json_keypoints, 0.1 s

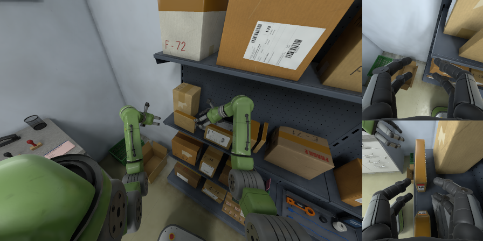R 638 113 1160, 17 69 -71, 97 -24 0, 46, tips 18 -31 147, 18 31 146, -18 31 146, -18 -31 146. L 594 411 1094, 68 3 -73, 4 -100 0, 45, tips 18 30 147, 18 -31 147, -18 -31 147, -18 31 147. Base. Head 21 43. Camera 112 31 1645, 68 26 -69, 36 -93 0
{"right": {"points": [617.6, 30.9, 1245.1, 606.0, 121.1, 1160.3, 669.8, 105.5, 1160.3], "thumb": [18.4, -30.8, 147.0], "index": [18.4, 30.9, 146.5], "middle": [-18.4, 30.9, 146.5], "ring": [-18.4, -30.8, 146.5]}, "left": {"points": [512.0, 407.6, 1182.1, 595.3, 378.3, 1094.5, 592.4, 443.4, 1094.3], "thumb": [18.4, 30.4, 146.6], "index": [18.4, -30.7, 146.6], "middle": [-18.4, -30.7, 146.6], "ring": [-18.4, 30.7, 146.6]}, "base": [0.0, 0.0, 0.000], "head": [0.366, 0.755]}

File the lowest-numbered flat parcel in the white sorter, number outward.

{"right": {"points": [618.4, 50.0, 1225.0, 605.5, 140.0, 1140.0, 669.8, 124.8, 1139.9], "thumb": [18.4, -31.0, 147.0], "index": [18.4, 31.2, 146.5], "middle": [-18.4, 31.2, 146.5], "ring": [-18.4, -31.1, 146.5]}, "left": {"points": [512.0, 407.7, 1181.9, 595.3, 378.4, 1094.4, 592.5, 443.6, 1094.2], "thumb": [18.4, 30.3, 147.0], "index": [18.4, -31.0, 146.7], "middle": [-18.4, -31.0, 146.7], "ring": [-18.4, 31.0, 146.7]}, "base": [0.1, 0.0, 0.000], "head": [0.363, 0.754]}
